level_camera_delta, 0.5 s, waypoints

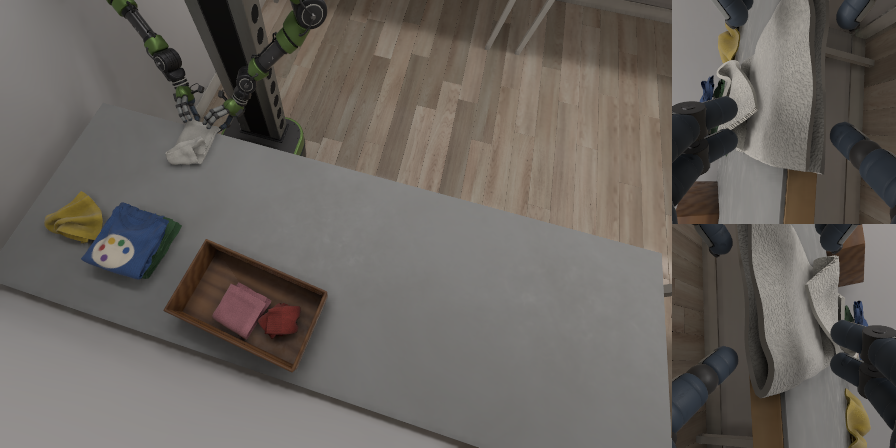R -572 1048 815, 28 26 -92, -9 -95 -29, 59, tips 0 -39 145, 12 38 147, -12 38 147. L -486 1047 788, -74 26 -62, 9 95 30, 60, tips 0 39 146, 12 -38 147, -12 -38 146. Base. Camera 1835, 1 94 34, 100 -1 0

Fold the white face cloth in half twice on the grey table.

R498500492500500500501t500500500i500501500m500500500 L498500492500500500501t500501500i500500500m500500500 B500500500
